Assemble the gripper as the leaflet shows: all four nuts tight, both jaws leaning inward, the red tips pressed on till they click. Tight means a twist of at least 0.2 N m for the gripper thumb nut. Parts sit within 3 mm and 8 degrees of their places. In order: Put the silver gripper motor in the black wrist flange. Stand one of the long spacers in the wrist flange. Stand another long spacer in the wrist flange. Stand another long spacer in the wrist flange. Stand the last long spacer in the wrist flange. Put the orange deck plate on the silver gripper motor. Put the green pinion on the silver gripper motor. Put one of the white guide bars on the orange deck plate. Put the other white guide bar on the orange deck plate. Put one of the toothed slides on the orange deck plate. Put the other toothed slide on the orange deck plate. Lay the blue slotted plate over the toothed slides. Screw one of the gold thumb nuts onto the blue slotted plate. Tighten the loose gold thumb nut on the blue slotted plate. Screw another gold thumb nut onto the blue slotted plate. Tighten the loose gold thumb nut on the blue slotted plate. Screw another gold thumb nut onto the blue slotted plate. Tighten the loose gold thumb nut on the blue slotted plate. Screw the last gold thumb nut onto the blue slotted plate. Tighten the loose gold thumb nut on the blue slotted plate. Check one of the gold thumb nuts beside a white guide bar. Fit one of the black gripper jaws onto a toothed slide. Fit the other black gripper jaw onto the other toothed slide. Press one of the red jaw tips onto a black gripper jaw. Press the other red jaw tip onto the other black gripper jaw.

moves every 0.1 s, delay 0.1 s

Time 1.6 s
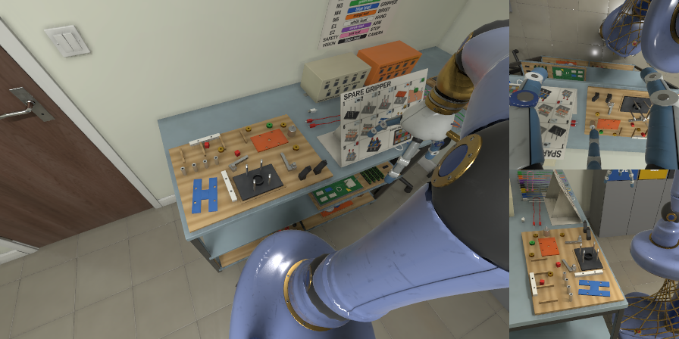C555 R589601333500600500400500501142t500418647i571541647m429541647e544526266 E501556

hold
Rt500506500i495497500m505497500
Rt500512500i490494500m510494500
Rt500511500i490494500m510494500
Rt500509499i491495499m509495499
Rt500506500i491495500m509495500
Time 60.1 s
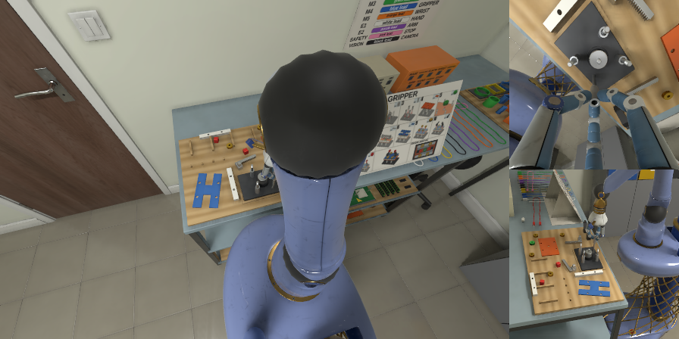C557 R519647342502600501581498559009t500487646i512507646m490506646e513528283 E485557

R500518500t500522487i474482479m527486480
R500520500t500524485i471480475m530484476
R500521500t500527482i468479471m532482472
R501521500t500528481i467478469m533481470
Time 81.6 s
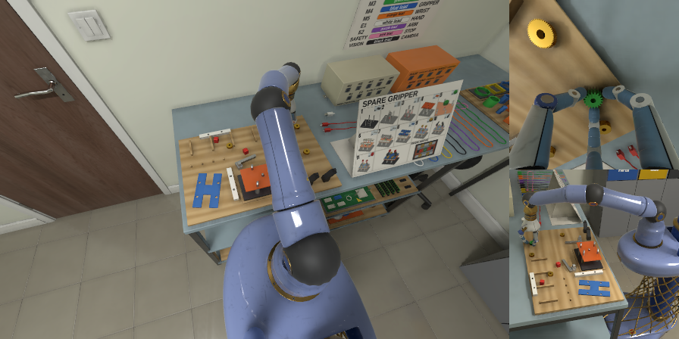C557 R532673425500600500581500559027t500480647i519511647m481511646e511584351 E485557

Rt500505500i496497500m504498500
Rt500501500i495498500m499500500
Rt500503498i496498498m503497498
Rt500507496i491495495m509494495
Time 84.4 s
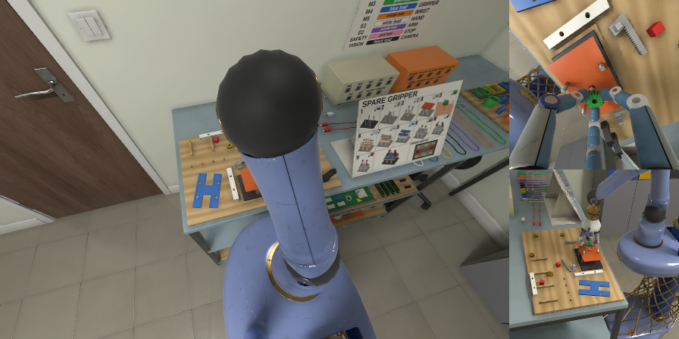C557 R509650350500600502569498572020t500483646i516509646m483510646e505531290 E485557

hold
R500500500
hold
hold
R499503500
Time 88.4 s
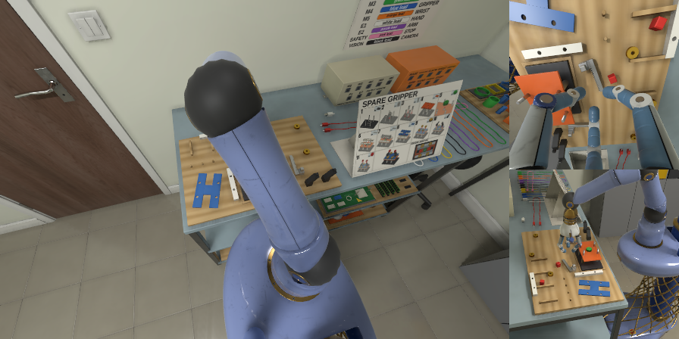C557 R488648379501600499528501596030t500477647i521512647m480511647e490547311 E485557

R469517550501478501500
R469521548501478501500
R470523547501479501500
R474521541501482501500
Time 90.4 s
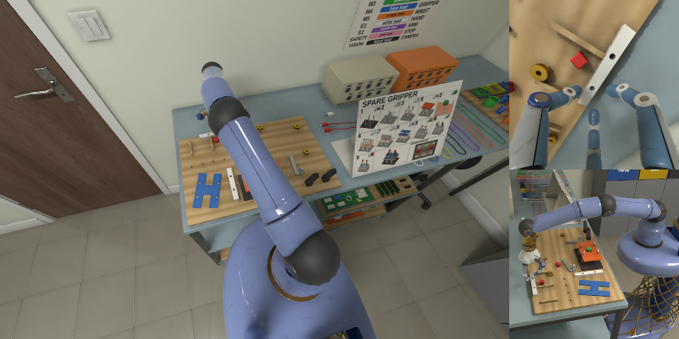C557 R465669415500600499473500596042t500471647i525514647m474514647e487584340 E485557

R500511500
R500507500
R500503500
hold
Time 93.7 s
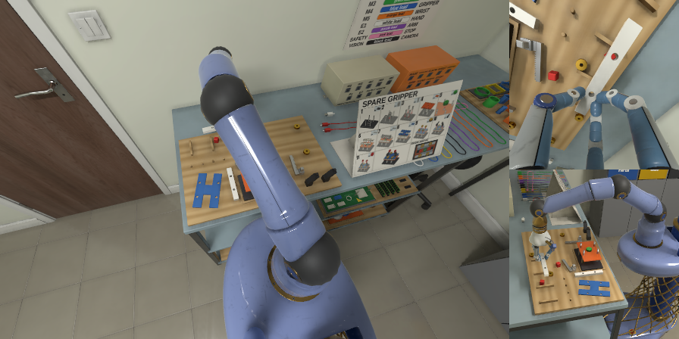C557 R479649400500600499473501596012t500477647i510506643m495506644e491557325 E485557

R541497456497500499500
R541500455t500514494i499494498m501488497e516471474
R541500455498500499500e517474474
R541500456497500499500e519476476
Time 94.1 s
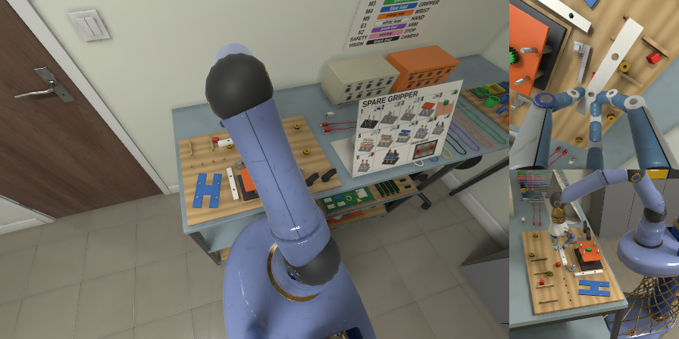C557 R497648381500600498473502596013t500476647i510506643m495506645e498543313 E485557

R539500459e520480478
R533500465i500493499
R526500471498500499500
R518500481
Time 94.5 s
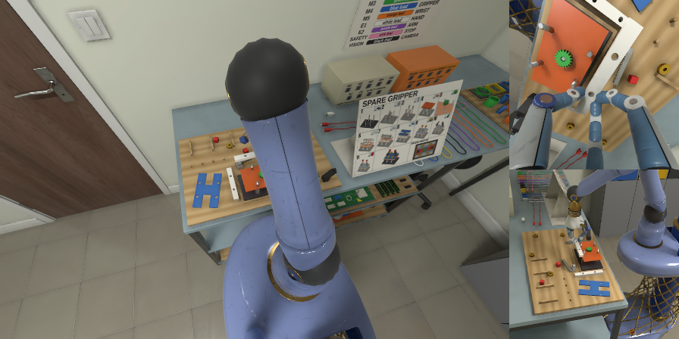C557 R511648366500600496472504596013t500476647i510506644m495506645e507535304 E485557

R510500490
R505500495
R503500498
Ri500493498m500489497
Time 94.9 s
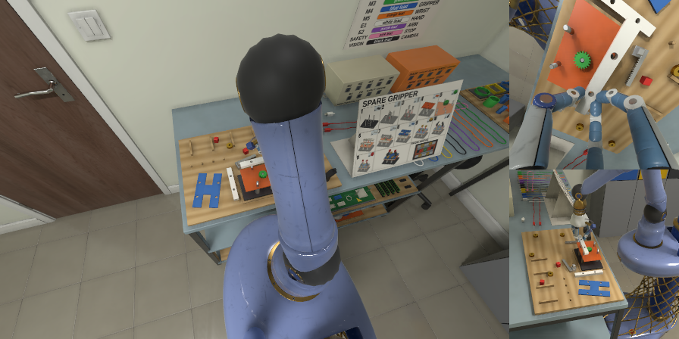C557 R514648363501600495472505596013t500476647i510506644m495506645e509534302 E485557

R500500500
hold
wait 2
R501501500498501500500
R502503500497503500500
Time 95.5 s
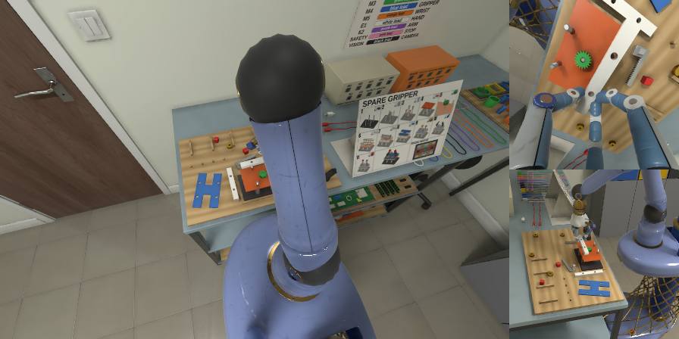C557 R514648363501600494473506596013t500476647i510506644m495506645e508534303 E485557

R501505501
R500505500499501500500
R500505500
R501505500
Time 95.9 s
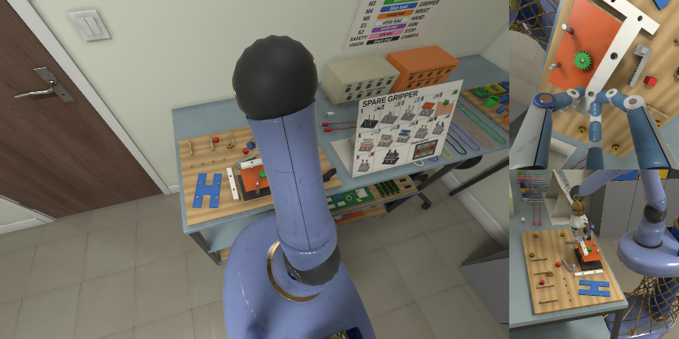C557 R514650363501600491475509597013t500476647i510506644m495506645e507536306 E485557

R501505500
R500504500
R500502500
hold
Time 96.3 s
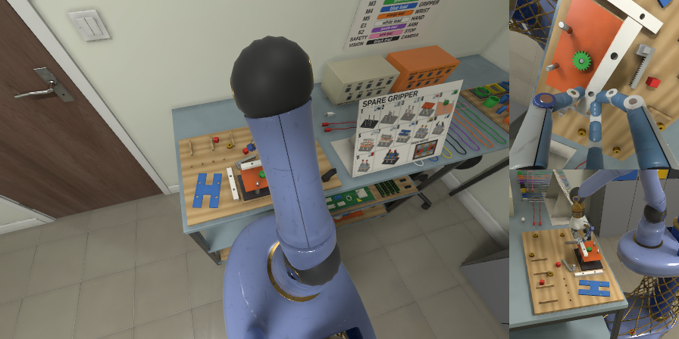C557 R515652363501600491475509597013t500476647i510506644m495506645e507536307 E485557

hold
R500505500
R500510500
R500512500
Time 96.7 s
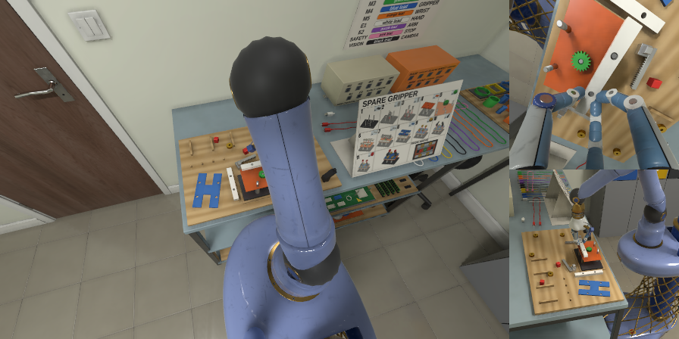C557 R515654363501600491475509597013t500476647i510506644m495506645e506537308 E485557

R500510500
R501507500
R500504500
R500502500
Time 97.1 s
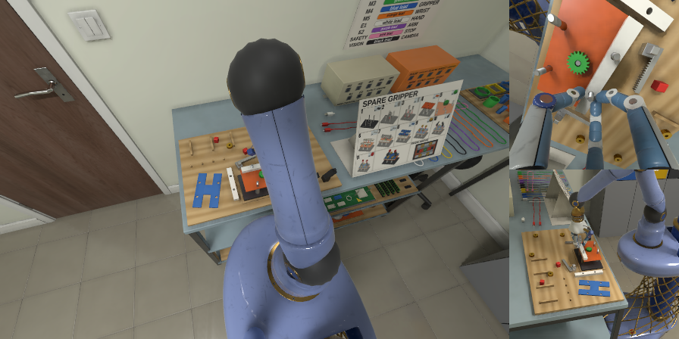C557 R515658363501600491475509597013t500476647i510506644m495506645e505539310 E485557

hold
hold
Rt500508497i500497499m501496499
Rt500501500i500500501m500500501
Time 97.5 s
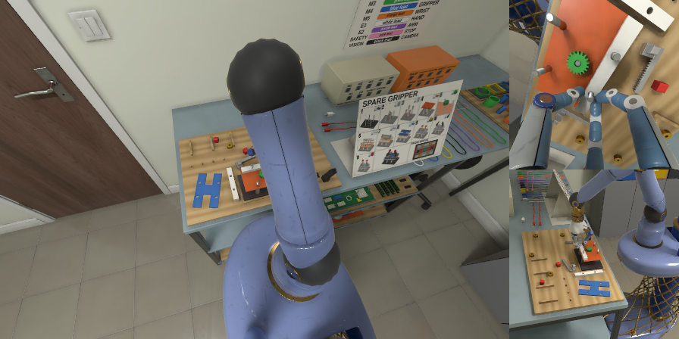C557 R515658363501600491475509597013t500476647i510506644m495506645e505539310 E485557

Rt500499500i501500500m499500500
Rt500498500i502501500m498500500
Ri503501500m497501500
Rt500498499i503501500m496501500
Rt500495499i508504501m487505501
Rt500496500i509505502m484506501
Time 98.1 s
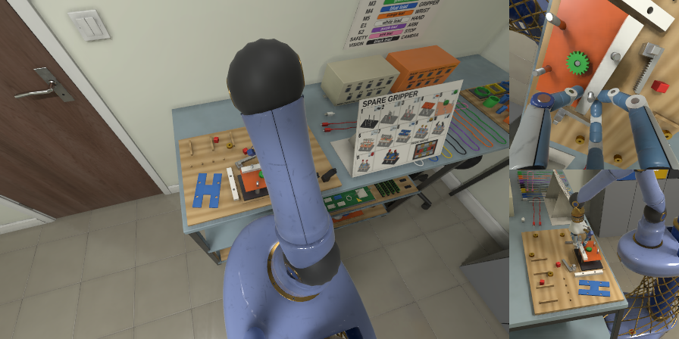C557 R515658363501600491475509597020t500473647i513508644m492508645e505539310 E485557

Rt500499500
Rt500502500i505503501m493502501
R500498500t500504500
R500494500
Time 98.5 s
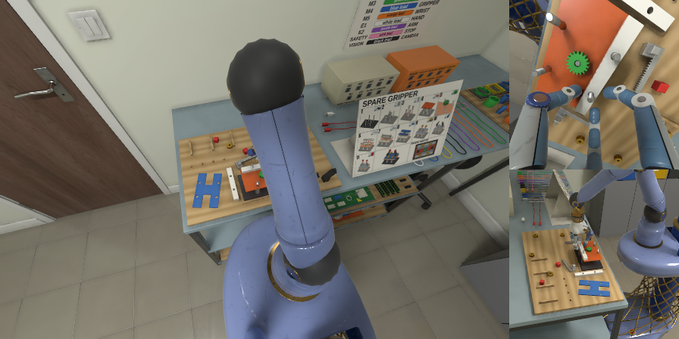C557 R515658363501600491475509597037t500471647i522513646m478513646e505539310 E485557

R500488500
R500481500
R499478499500502500500
R497481498500505500500
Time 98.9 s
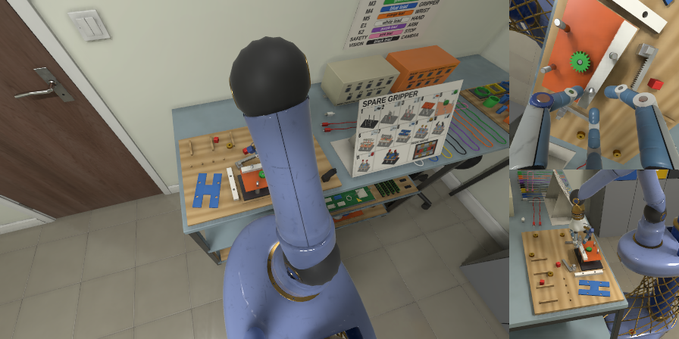C557 R514652363501600492476508597036t500474647i523513646m477513646e507536305 E485557

R493487497501510500500
R488494495502517500500
R482498491503524500500e493496487
R477500489503531499500e490496483
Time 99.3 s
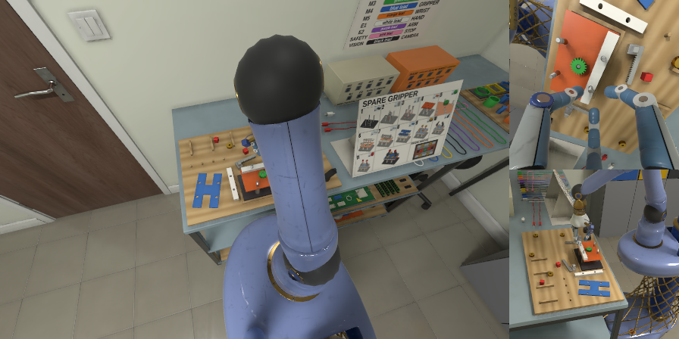C557 R510647361499600494496506600036t500474647i523513646m477513646e507533300 E485557

R473500488504535499500e491497481
R471500488505538498500
R471500487504538498500
R471501487504539497500
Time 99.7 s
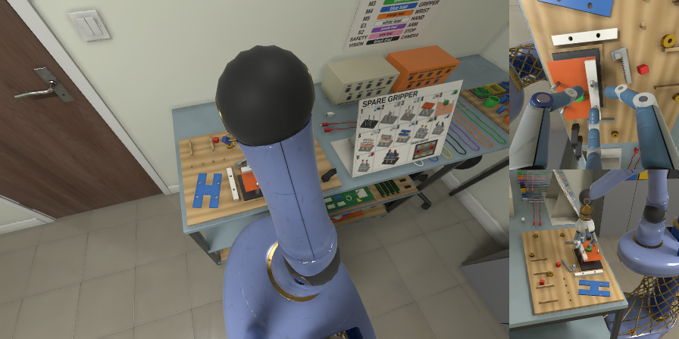C557 R499647356501600501548499588036t500474647i523513646m477513646e502533291 E485557

R472504488503538496500
R472508488503536496500e467512484
R475514490502532497500e464516488
R481521492501526497500
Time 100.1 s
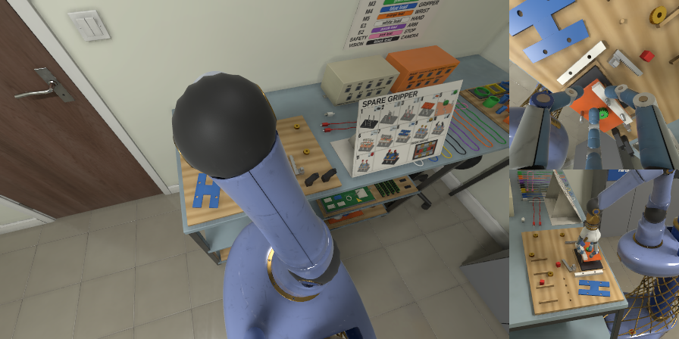C557 R486650351508600504587491549036t500474647i523513646m477513646e489537285 E485557

R487524494501518498500
R492523497501510499500
R497517498500505500500
R500511500
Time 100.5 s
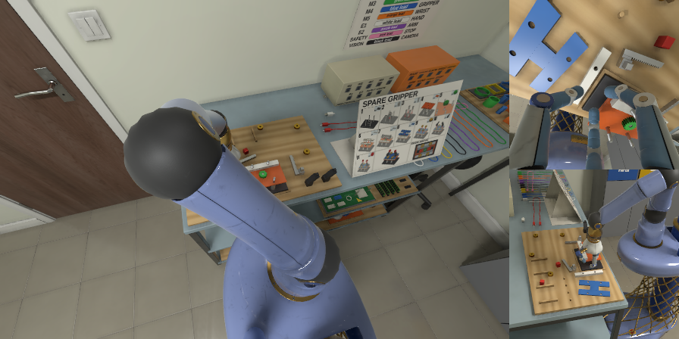C557 R482660348512599503595487527036t500474647i523513646m477513646e479544286 E485557

R500505500
R500502500
R500501500
hold
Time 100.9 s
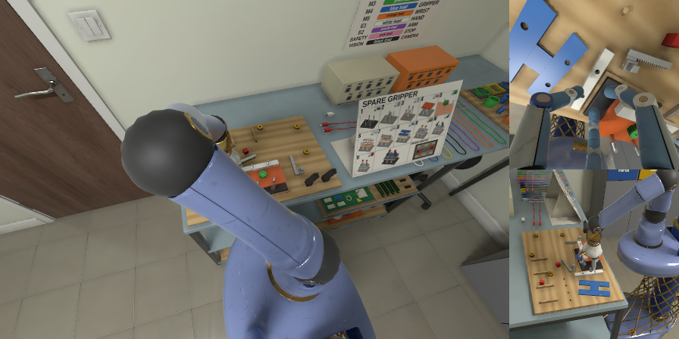C557 R482662348512599503596488526036t500474647i523513646m477513646e478545287 E485557

hold
R500504500t500497500i503501500m497502500
R499509500501499500500
R499512500
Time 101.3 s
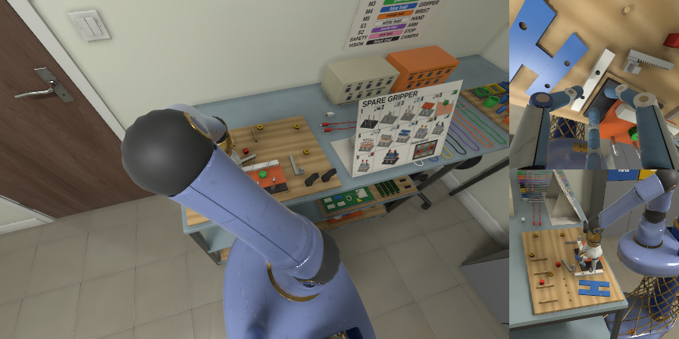C557 R481664348512599503596488527041t500471647i525514646m475514646e477546287 E485557

R499514500
R500515500
R500513500
R500509499
